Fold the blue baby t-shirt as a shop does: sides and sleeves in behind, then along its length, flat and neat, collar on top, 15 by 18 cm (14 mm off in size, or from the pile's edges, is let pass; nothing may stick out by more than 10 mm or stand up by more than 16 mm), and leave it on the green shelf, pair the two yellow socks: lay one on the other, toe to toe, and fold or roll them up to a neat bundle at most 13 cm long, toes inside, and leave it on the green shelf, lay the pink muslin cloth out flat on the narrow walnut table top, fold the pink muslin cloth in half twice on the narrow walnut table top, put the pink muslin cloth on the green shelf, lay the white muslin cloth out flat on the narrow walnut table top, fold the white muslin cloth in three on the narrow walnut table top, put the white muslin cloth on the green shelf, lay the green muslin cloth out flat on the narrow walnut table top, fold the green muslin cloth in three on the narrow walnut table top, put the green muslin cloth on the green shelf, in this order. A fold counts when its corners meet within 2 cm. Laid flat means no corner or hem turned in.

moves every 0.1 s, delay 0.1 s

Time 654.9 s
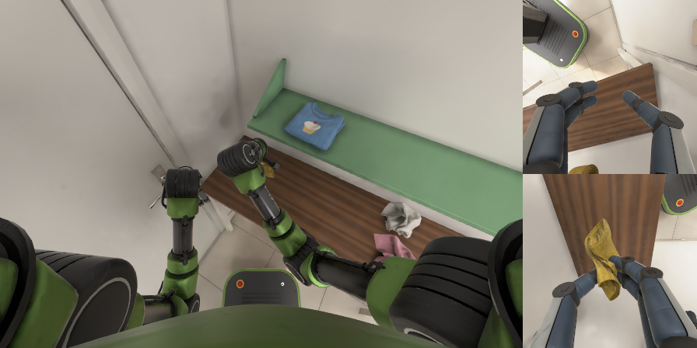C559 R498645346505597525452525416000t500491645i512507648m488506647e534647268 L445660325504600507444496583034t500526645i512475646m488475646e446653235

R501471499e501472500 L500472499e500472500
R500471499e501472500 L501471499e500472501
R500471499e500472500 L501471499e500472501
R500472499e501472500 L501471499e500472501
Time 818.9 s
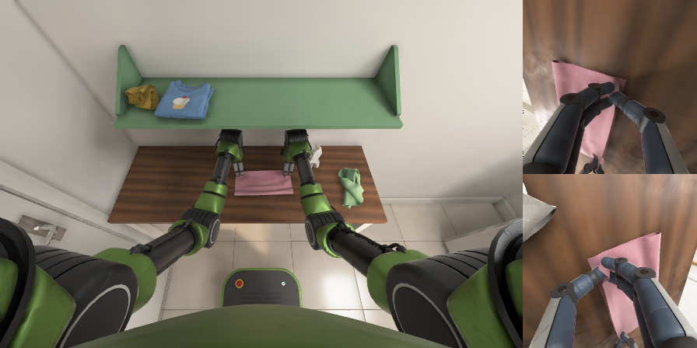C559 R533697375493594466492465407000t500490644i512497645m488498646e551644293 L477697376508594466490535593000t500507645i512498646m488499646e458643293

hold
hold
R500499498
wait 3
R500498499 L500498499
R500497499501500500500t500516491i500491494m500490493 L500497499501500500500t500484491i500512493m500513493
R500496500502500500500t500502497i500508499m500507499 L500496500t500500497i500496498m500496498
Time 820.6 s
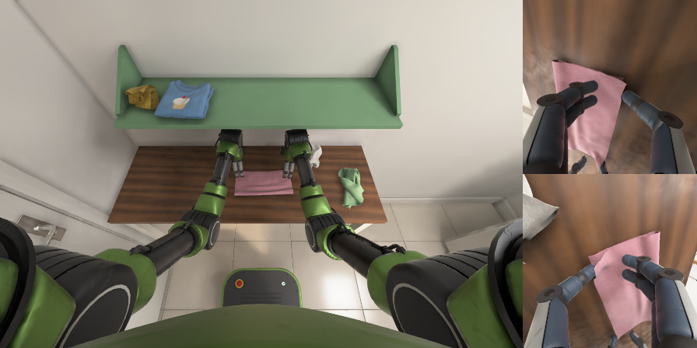C559 R533695376493595470491469405034t500474645i512525646m488525647e551645291 L477695376507595470490531595034t500526645i512475647m488475647e458644292

R500496499503500500500 L500496499504500500500
R500495498505500500500 L500495498505500500500
R500493498507500500500 L500493498507500500500
R500491497510500500500 L500490498510499500500
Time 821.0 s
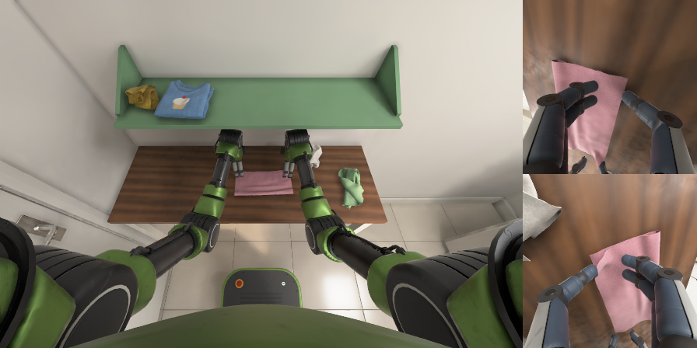C559 R533694376493596473491473404033t500474645i512524647m488525647e551647288 L477694376507596474490527596033t500525645i512476646m488475647e457646289

R500488497512500500500 L500488497512499500500
R500487494514501500500 L500486495513499500500
R500486492514501500500 L500486492514500500500
R500488490513501500500 L500488490513500500500
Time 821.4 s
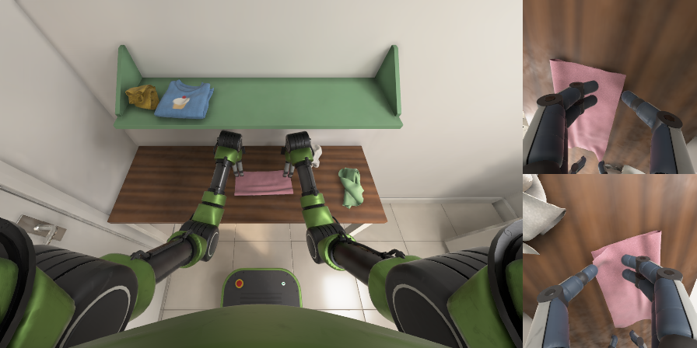C559 R533691375493599486491486401033t500474645i512524647m488525647e552650281 L477691376507599486489515598033t500525645i512476646m488475647e457649282

R500489489511500500500 L500489489511500500500
R500492490508500500500 L500492490508500500500
R500494492506500500500 L500494492506500500500
R500496495 L500496494
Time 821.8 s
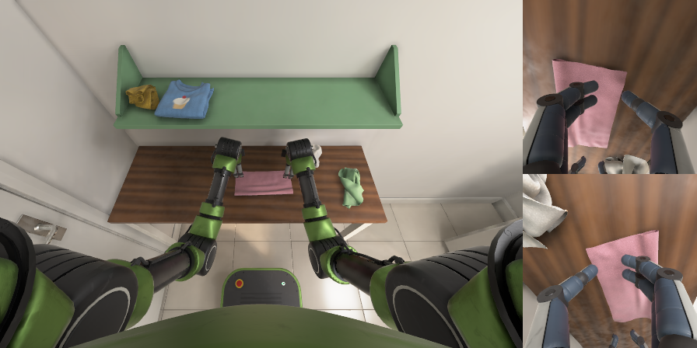C558 R533687373493600499491498400033t500474645i512524647m488525647e553652274 L477688373507600499489502599033t500525645i512476646m488475647e455652275

hold
hold
hold
hold
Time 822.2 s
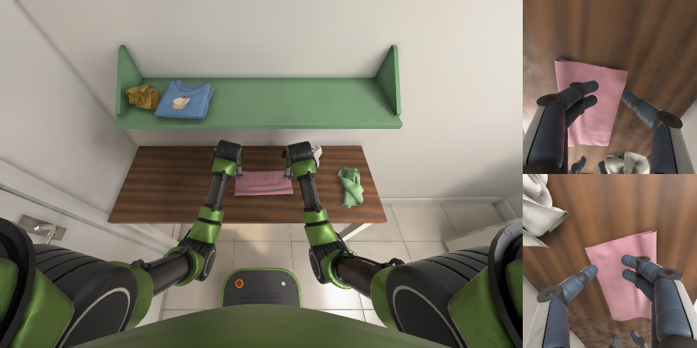C558 R533687372493600500491499400033t500474645i512524647m488525647e554653273 L477687373507600500489501599033t500525645i512476646m488475647e455652273

R501499497t500492500i500509500m500508500 L501500499500499500500t500509500i500491500m500492500
R501498495501500500500t500490500i500510500m500510500 L502500498500497500500t500517500i500483500m500484500
R503498491502500499500 L503500497500495500500t500525500i500475500m500476500
R504497487503500499500 L505499496500493501500t500527500i500472500m500472500
R506497482504500499500 L507499495500491501500t500528500i500473500m500475500
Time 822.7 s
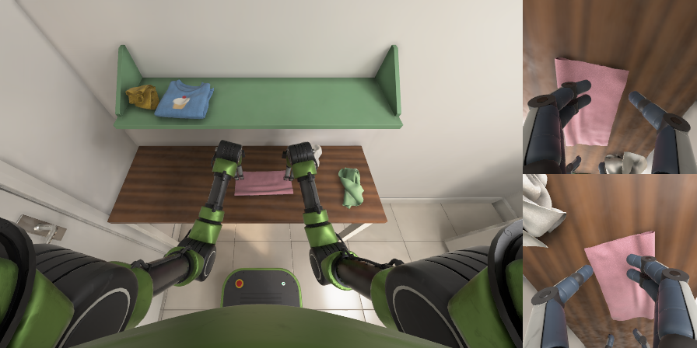C559 R533687371493600501491501400051t500465645i512533647m488533647e554653270 L478687372507600500486501599069t500544646i512458647m488458647e456652273

R507496478504500500500 L509500494499489502500t500525500i500474500m500474499
R508496474505500500500 L511500494499487502500
R509495472506501500500 L512500493499485502500t500509499i500489499m500488499
R510495471507501499500 L513500493500485502500t500504500
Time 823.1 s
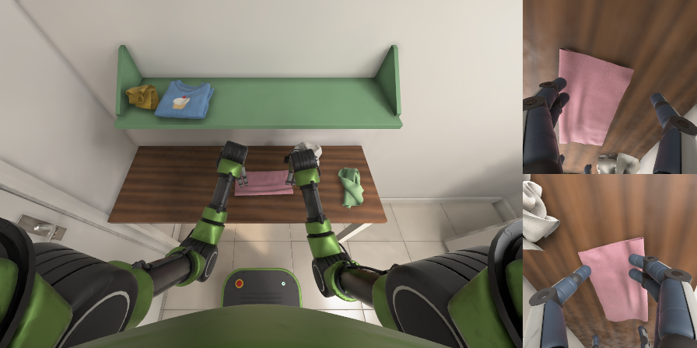C558 R536686364493600506491506401052t500465645i512534647m488534647e556655261 L480687371505600500474501596126t500572646i512428647m488429647e457652274

R510496471507500499500 L513501493500484502500t500502500
R509496472506500499500 L513501493500484502500
R509497473506500499500 L513501494499484502500
R508498473506500500500 L513501495499484503500
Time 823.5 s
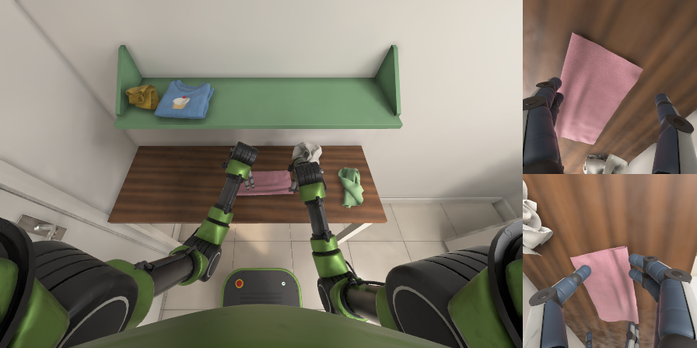C558 R536684354494599513491513401052t500465645i512534647m488534647e557656247 L481688367503600501456501590126t500575646i512426646m488426646e458651272

R508499474507500500500 L513501495499484503500
R508499475507500500500 L514501495500483502500
R508499477507500500500 L514501496500483501500
R507499479507500500500 L515501496500483500500
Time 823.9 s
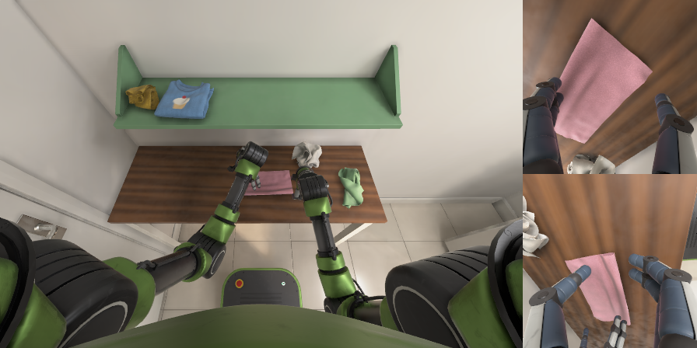C558 R539684345494597522491521403052t500465645i512534647m488534647e560655235 L486688365500600500439500579126t500575646i512426646m488426646e461650274

R507500480506500501500 L516501496500484500500
R507501482506500501500 L517501496500484500500
R507500483506501501500 L517501496500484500500
R507500483507501501500 L517501496500484500500
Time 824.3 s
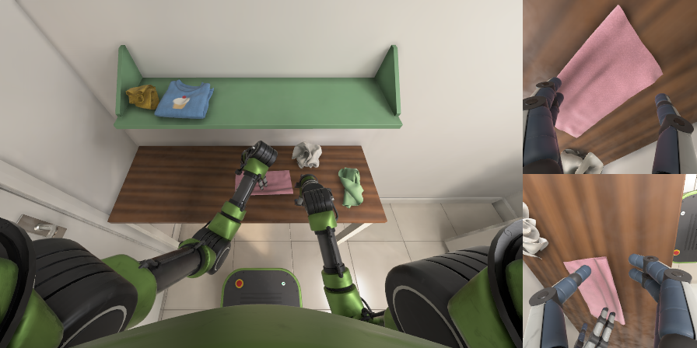C558 R541684340493596528491528404052t500465645i512534647m488534647e562653225 L491689364500600500426500567126t500575646i512426646m488426646e464649277

R507500484507500500500 L517501496500483500500
R507501483507500501500 L516502496499483500500
R506501483507500501500 L516502496500484500500
R506501482507500501500 L514503497500484500500
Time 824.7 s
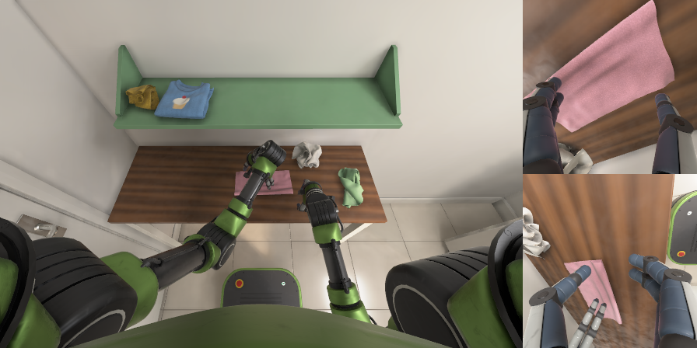C559 R541685330493594535488534407052t500465645i512534647m488534647e558651209 L495690359500600500417500556126t500575646i512426646m488426646e464646277

R505501481507500500500 L513503497500484500500
R505501480507500500500 L511504497500483500500
R504501478506500501500 L509505497500484500500
R503501477506500501500 L507505498500485499500
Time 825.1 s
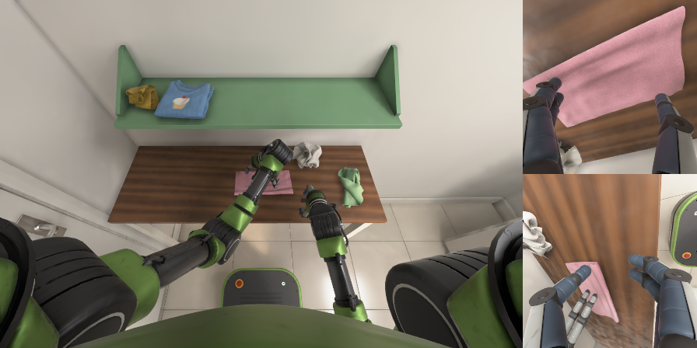C559 R543685324493591542487541410052t500465645i512534647m488534647e560646199 L499691358500600500409500541126t500575646i512426646m488426646e468644280

R502502477506500501500 L504505498499486499500
R501503477505500500500 L502507499
R500504478505500500500 L500508500500494500500
R499503481504500500500 L499509499
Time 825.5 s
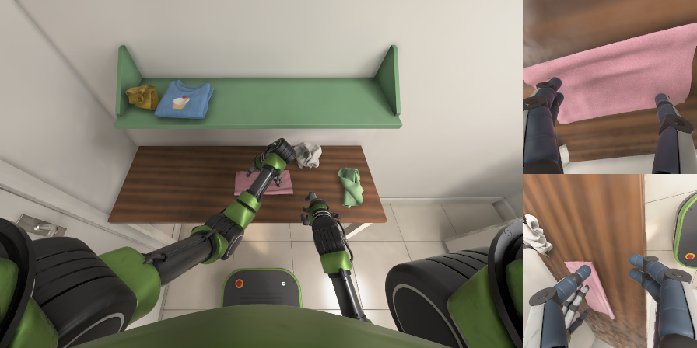C559 R544686317492588547487546412052t500465645i512534647m488534647e562641190 L500693358501600500404501528126t500575646i512426646m488426646e469643282

R499503485 L499508499
R499502490502500500500
hold
hold
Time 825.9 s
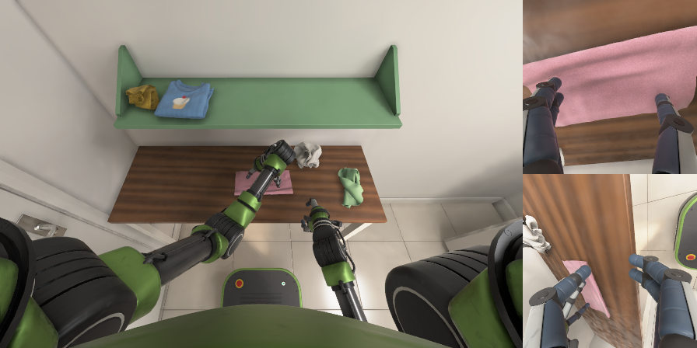C559 R543687313492586550487549414052t500465645i512534647m488534647e565638186 L500696358500600500403501526126t500575646i512426646m488426646e469643282

hold
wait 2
L500500499
L500502499
L500504499
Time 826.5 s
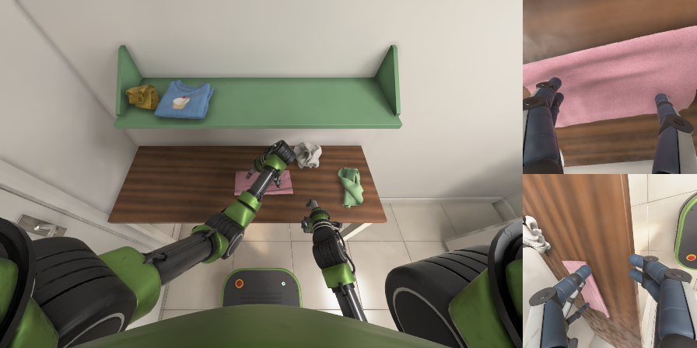C559 R544687313492586550487549414052t500465645i512534647m488534647e565638186 L500696358501600500403501526126t500575646i512426646m488426646e469643282

L499506499
L499507499
L499507499
L499506499
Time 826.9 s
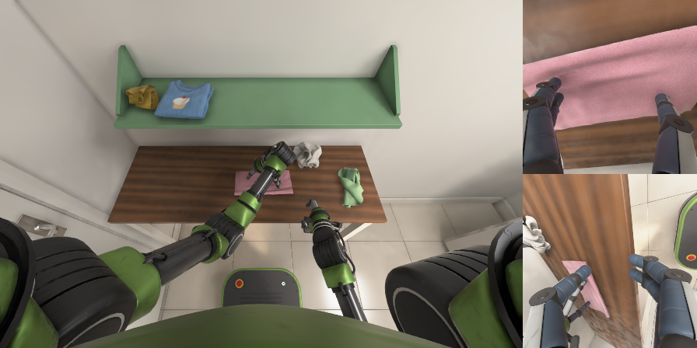C559 R544687313492586550487549414052t500465645i512534647m488534647e565638186 L500698358501600500403501526126t500575646i512426646m488426646e469643282

L499504499
L499502499500501500500
L499501498500503500500
L499500498500505500500
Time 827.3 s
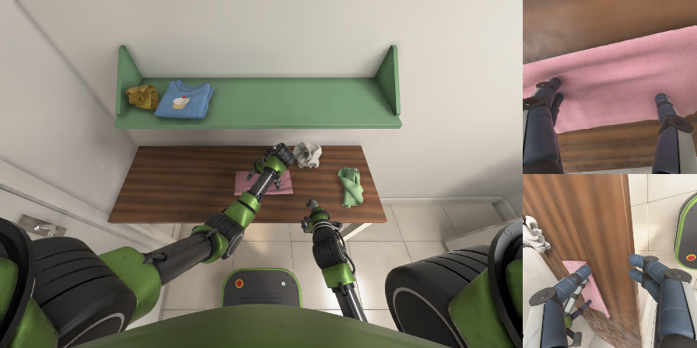C559 R544687313492586550487549414052t500465645i512534647m488534647e565638186 L500699358500600500404500527126t500575646i512426646m488426646e469643282

L499500497500507500500
L499500496500509500500
L499500494500511500500
L499500493500514499500
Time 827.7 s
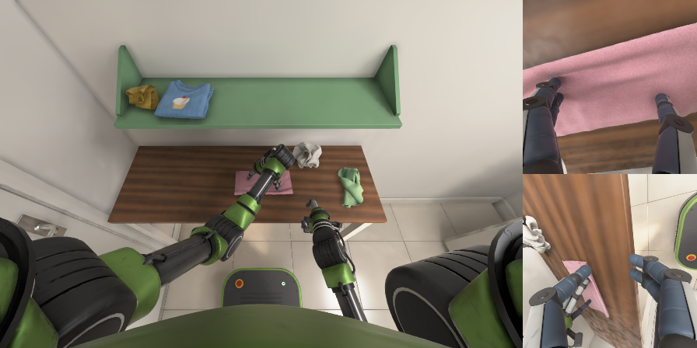C559 R544687313492586550487549414052t500465645i512534647m488534647e565638186 L500699357500600500406500534126t500575646i512426646m488426646e468644280

L499500493500516499500
L499500492500517499500
L499500492500517500500
L499500492500517500500
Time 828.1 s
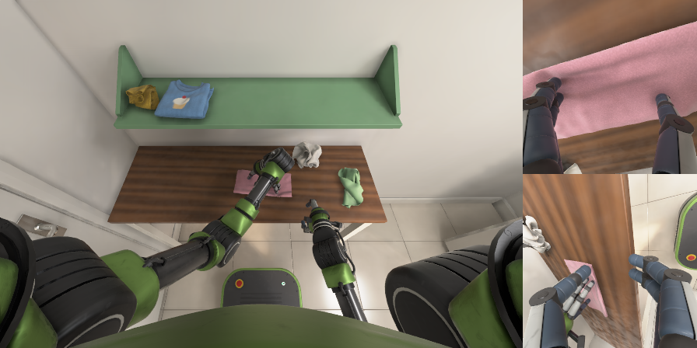C559 R544687313492586550487549414052t500465645i512534647m488534647e565638186 L500699355500600499413501549126t500576645i512426646m488426646e466647275

L499500493500517500500t500499500
L499500493500517500500
L499500493500517499500
L499500492500517499500t500499500
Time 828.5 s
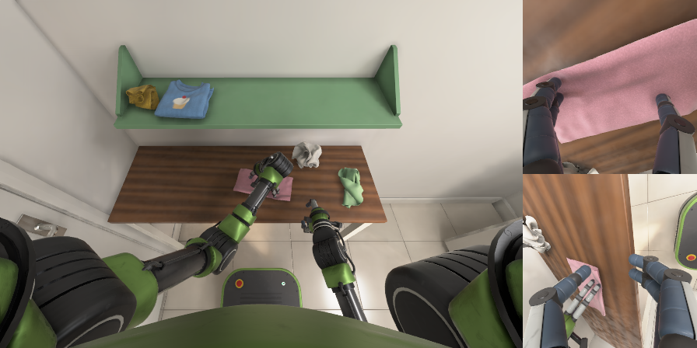C559 R544687313492586550487549414052t500465645i512534647m488534647e565638186 L500699353500600499424500565126t500576645i512426646m488426646e463649271

L499500492500517499500
L499500492500518500500
L499499492500518500500
L498500492500518500500t500499501
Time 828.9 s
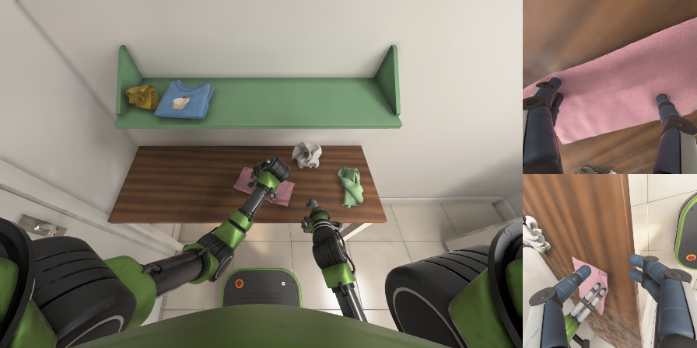C559 R544687313492586550487549414052t500465645i512534647m488534647e565638186 L500699351500600499437501578126t500575645i512426646m488426646e460651267

L499500492500517499500
L499500493500517499500t500499501
L499500493500517499500t500498501
L499500493500517500500
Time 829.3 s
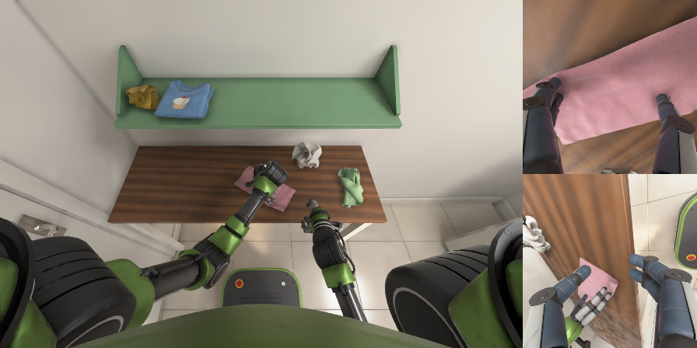C559 R544687313492586550487549414052t500465645i512534647m488534647e565638186 L500699349500600499453501588126t500576645i512426646m488426646e457652263

L498500492500517500500
L499500492500517500500
L499500492500517499500
L499500493500517499500
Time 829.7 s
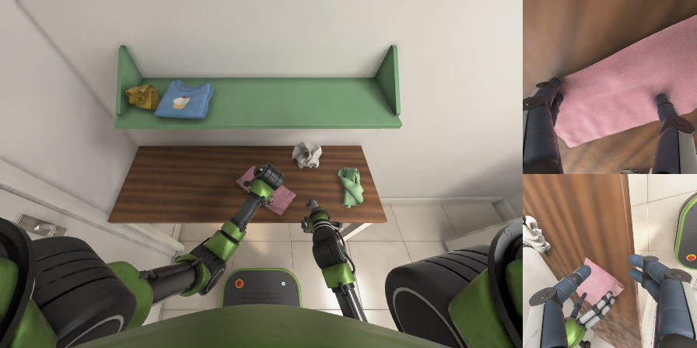C559 R544687313492586550487549414052t500465645i512534647m488534647e565638186 L499699346500600500473500596126t500575645i512426646m488426646e455654260

L499500493500517499500
L498500493500517500500
L499500492500517500500
L499500492500517500500
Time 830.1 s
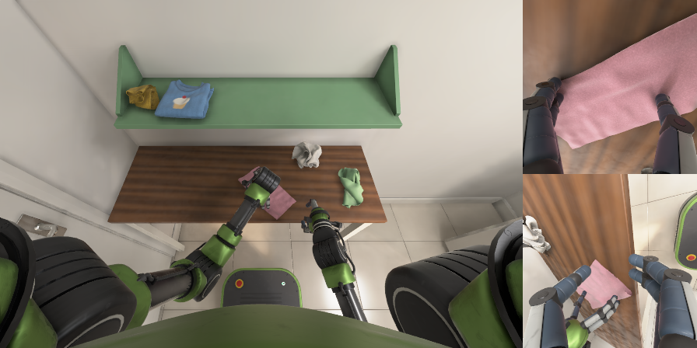C558 R546687319491586550489549413052t500465645i512534647m488534647e571638193 L501699350500600500486500599126t500575646i512426646m488426646e457654260

L499500492500517500500
L499500493500517500500
L499500493500517500500
L499500493499516500500
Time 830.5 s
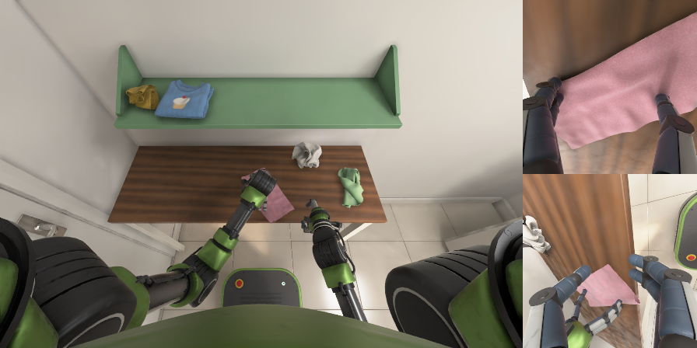C558 R546687319491586550489549413052t500465645i512534647m488534647e571638193 L501699347500600500505500600126t500575646i512426646m488426646e454655257

L499500493499515499500
L499500494500513499500
L499500495500511500500
L499500496500508500500
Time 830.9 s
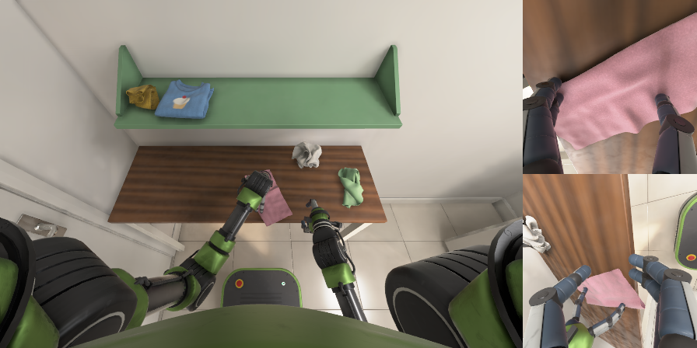C558 R546687319491586550489549413052t500465645i512534647m488534647e571638193 L501699345500600500521500598126t500575646i512426646m488426646e453655255

L500500497500506500500
hold
L500500499
hold
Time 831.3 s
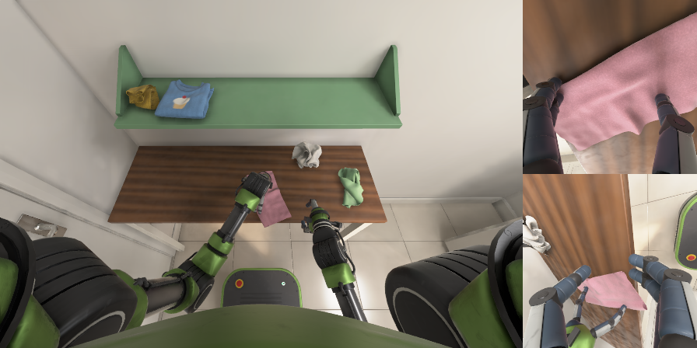C558 R546687319491586550489549413052t500465645i512534647m488534647e571638193 L501699345500600500527500596126t500575646i512426646m488426646e452656254

hold
L500498499
L500495499
L500491499
L500488500t500501500
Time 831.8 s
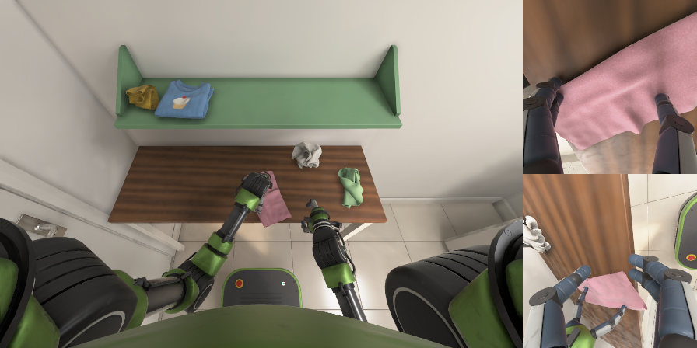C558 R546687319491586550489549413052t500465645i512534647m488534647e571638193 L501699345500600500527500596126t500574646i512426646m488426646e452656254

L500489500500496500500
L500492500500492500500
L502495500500487500500
L505497501500483500500
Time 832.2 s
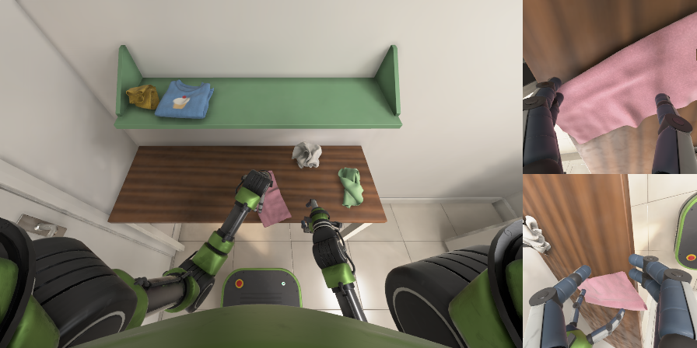C558 R546687319491586550489549413052t500465645i512534647m488534647e571638193 L501696345500600500523500597126t500575646i512426646m488426646e453655255

L507498502500480500500
L508499502500479500500
L509499502500478500500
L509499502500478500500
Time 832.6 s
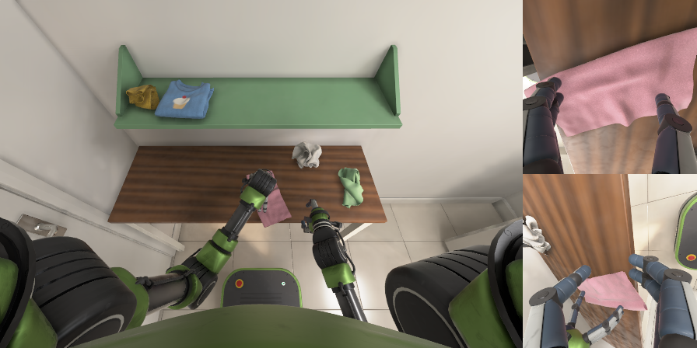C558 R546687319491586550489549413052t500465645i512534647m488534647e571638193 L503695345500600500502500600126t500575646i512426646m488426646e456655258

L508499501500479500500
L506500501500479500500
L504503500500481500500
L502506500500483500500
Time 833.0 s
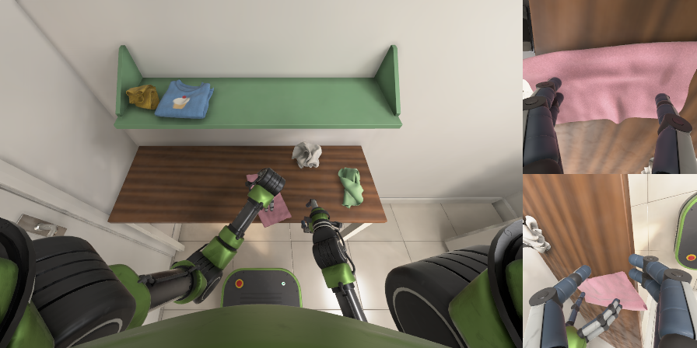C559 R544687313492586550487549414052t500465645i512534647m488534647e565638186 L504695341500600499481501598126t500575646i512426646m488426646e454654257

L500509500500488500500
L499510500
L499510499
L499508499
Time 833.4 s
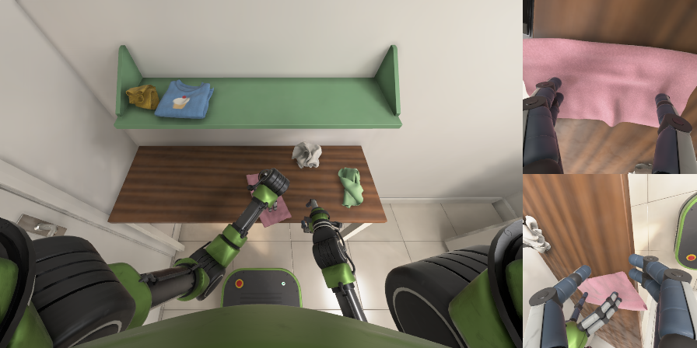C559 R544687313492586550487549414052t500465645i512534647m488534647e565638186 L504698341501600499469501595126t500575646i512426646m488426646e455654258

L499505499500501500500
L498502499500502500500
L497502499500504500500
L496502499500506500500
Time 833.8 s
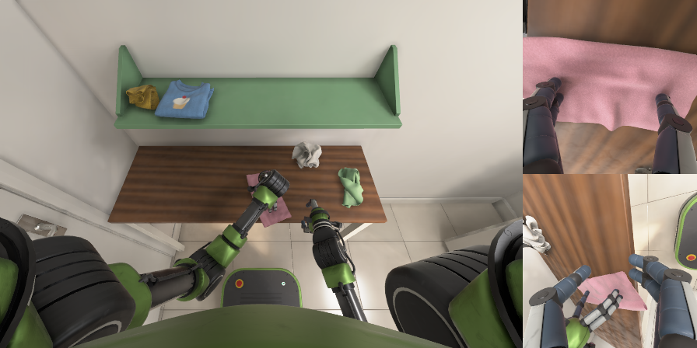C559 R544687313492586550487549414052t500465645i512534647m488534647e565638187 L504700341500600500470500595126t500576646i512426646m488426646e455654258

L495501499500509500500
L494501499499511500500t500499500
L492501499499513500500i500500501
L491501498499515500500
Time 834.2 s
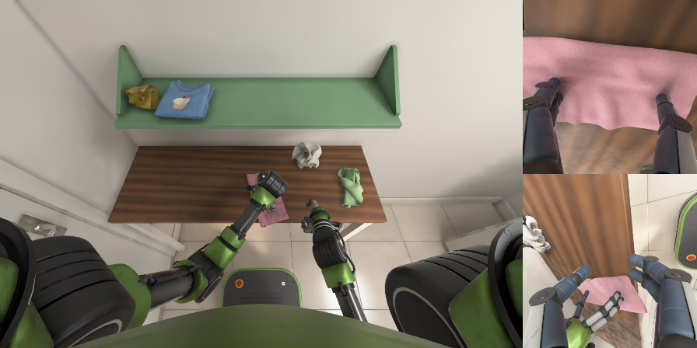C559 R544687313492586550487549414052t500465645i512534647m488534647e565638187 L502700341500600500480500598126t500576645i512425646m488426646e453654256

L492501498500515500500t500499500
L492501498500514500500
L493501499500512500500t500498500i500502500
L494501499500510500500
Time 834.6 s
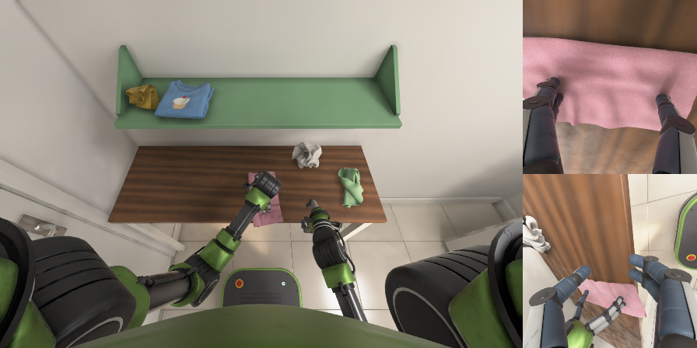C558 R546687319491586550489549413052t500465645i512534647m488534647e571638193 L502699346500600500490500600126t500575645i512425647m488426646e455655258

L495501499500508500500
L496501499500506500500
Lt500499501m500501501
hold
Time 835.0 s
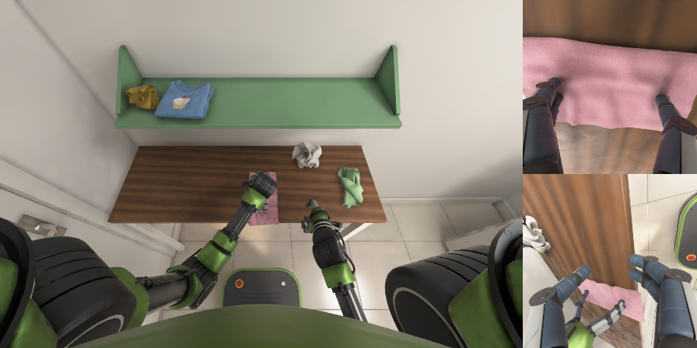C559 R544687313492586550487549414052t500465645i512534647m488534647e565638187 L499700341500600500501500600126t500575645i512426646m488426646e450655253

Li500501501
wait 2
L499502497
L499502496
L499502494i500501500
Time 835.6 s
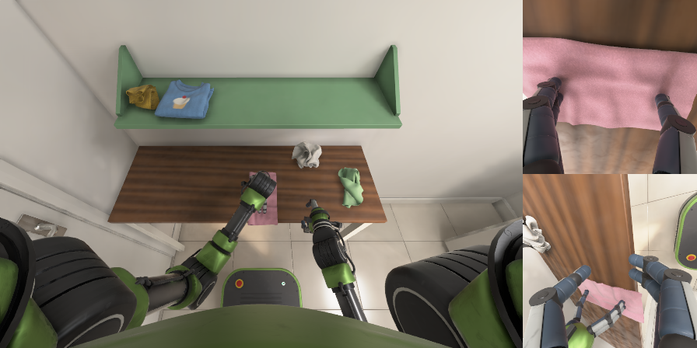C559 R544687313492586550487549414052t500465645i512534647m488534647e565638187 L499700341500600500502500600126t500575645i512426647m488426647e450655253

L499501494t500499501
L499498495
L499493496m500501500
L499487498
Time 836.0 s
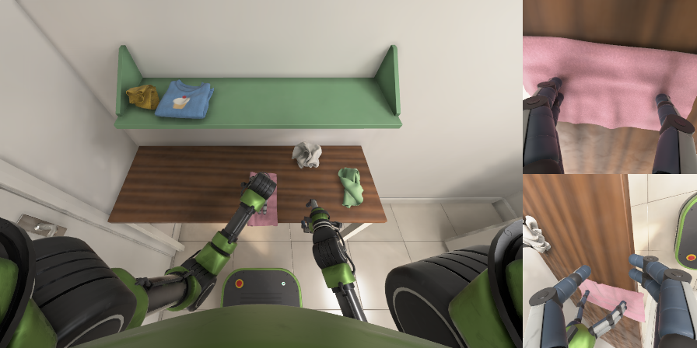C558 R546687319491586550489549413052t500465645i512534647m488534647e571638193 L501699344500600499499501600126t500575646i512427647m488426647e454655255

L500483499i500499500
L500486499t500501500m500499500
L500491499
hold
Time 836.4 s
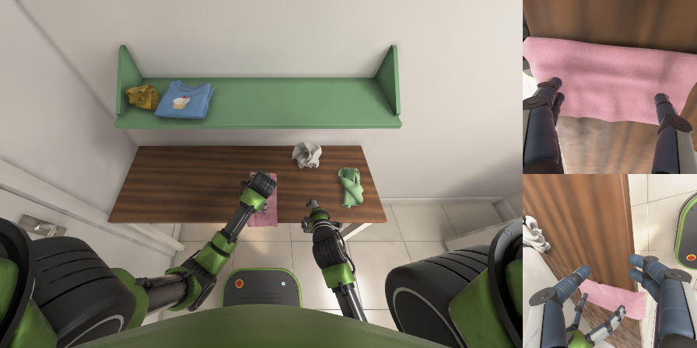C558 R546687319491586550489549413052t500465645i512534647m488534647e571638193 L501695344500600500499500600126t500575646i512426647m488426647e454655256

hold
hold
hold
Rt500505500i500495500m500495500 L498499498t500491500i500508500m500509500
R499499499 L497497497501500499500t500488500i500512500m500512500
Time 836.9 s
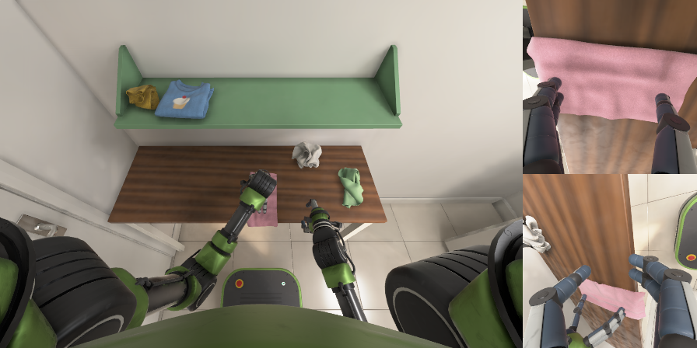C558 R546687319491586550489549413051t500465645i512534647m488534647e571638193 L501694344500600500499500600126t500574646i512428647m488428647e454655256

Rt500505500i500495500m500495500 L495494495503500499500t500489499
R498498498t500505500i500495500m500494500 L493491492504500499500t500491499i500510499m500509499
R497498498501500500500t500505500i500495500m500494500 L491487489506500499500t500491499i500510499m500510499
R496498497t500501500i500499500m500499500 L490485487507500499500t500489500i500511500m500510500
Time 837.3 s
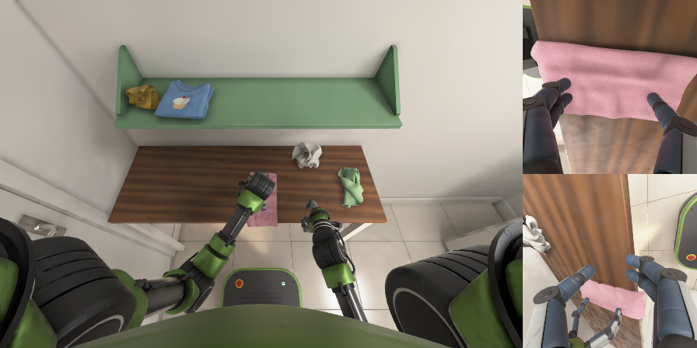C559 R543686313492586550487549414038t500472645i512527647m488527647e566638186 L497692337501600503502497600101t500560646i512442647m488442647e447656249

R495499497502499500500t500506499i500495499m500495499 L488484485509499498500t500489500i500512500m500511500
R494499496t500502500i500498500m500498500 L488483483510499498500t500489500i500512500m500512500
R493499496502499499500t500505499i500496499m500495499 L487485481510499498500t500489500i500512500m500511500
R492499495t500499500i500501500m500499500 L488486480511500498500t500489500i500512500m500512500
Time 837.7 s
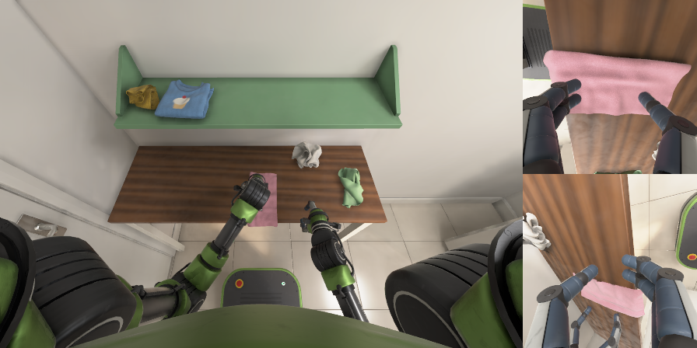C558 R544686318490585552490551414031t500476645i512524646m488523646e576637193 L495686336503599515498485599071t500545646i512457647m488457647e446656244

R491499495i500500501m500501500 L488490480511499498500t500489500i500512500m500512500
R491500495501500500500i500501501 L490493480511499498500t500488500i500512500m500512500
R490500494502500499500 L491496479511499498500t500488500i500512500m500512500
R489501494504499499500 L492499478512499498500i500502500m500507500
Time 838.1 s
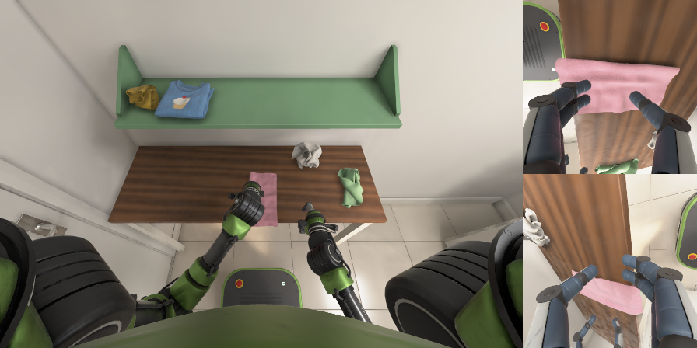C558 R541686316491584553491552415033t500474645i512525647m488524646e582637195 L492684330504596527497473596044t500532646i512471647m488470647e438655234

R487502493504499498500 L493502477513499498500t500493498i500505499m500506499
R485503493505499498500 L493503476513499499500t500496500i500503500m500503500
R483504492505499499500 L493505475513499499500t500494498i500505499m500505499
R482505492505499499500 L493505475513499499500t500487497i500510498m500510498
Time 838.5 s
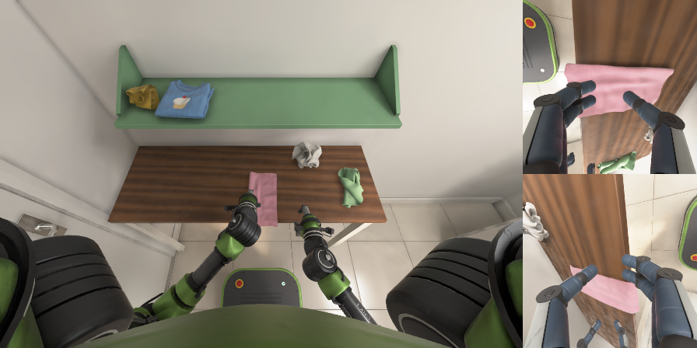C558 R537687314491582557492556418033t500474645i512525647m488524646e593636202 L490685323505591541495460591033t500525645i512474646m488475646e428652226

R482506492505499499500 L494506475513499499500t500498500i500502500m500502500
R481506492505499498500 L495507476513499499500t500494499i500506499m500505499
R481507492505499498500 L495508478513499499500t500506502i500497501m500496501
R481507492505499498500 L496509480513499498500
